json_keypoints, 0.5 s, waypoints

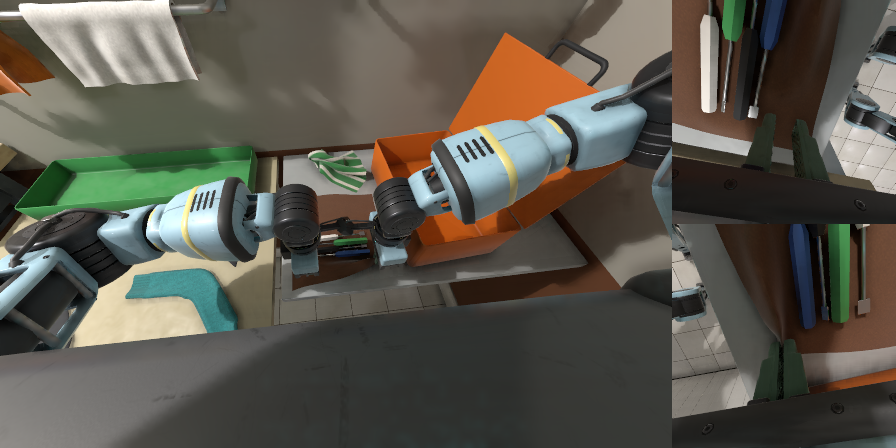R 390 -132 812, 2 -2 -100, 100 5 2, 3. L 387 35 815, 0 1 -100, -100 -3 0, 19. Base. Head -6 57. Camera 179 -7 1308, 54 -5 -84, -10 -99 0
{"right": {"points": [388.6, -130.5, 931.6, 379.2, -133.0, 811.4, 401.7, -131.9, 811.8]}, "left": {"points": [386.5, 34.2, 935.0, 367.6, 34.4, 814.9, 406.5, 35.4, 815.1]}, "base": [0.0, 0.0, 0.000], "head": [-0.101, 0.999]}

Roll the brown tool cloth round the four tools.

{"right": {"points": [388.6, -130.2, 931.1, 380.5, -132.6, 811.0, 400.4, -131.7, 811.3]}, "left": {"points": [380.5, 56.5, 930.5, 346.0, 55.3, 810.3, 415.9, 57.2, 810.6]}, "base": [0.0, -0.1, 0.000]}
